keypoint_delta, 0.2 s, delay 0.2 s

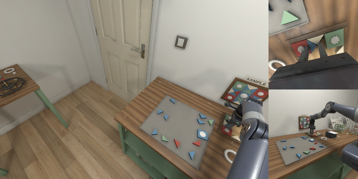R 645 739 414, 1 100 1, 63 -1 78, 33. Base. Camera 771, 0 70 72, 100 0 0

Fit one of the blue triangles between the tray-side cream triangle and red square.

R498491501501500500501500500 B500500500
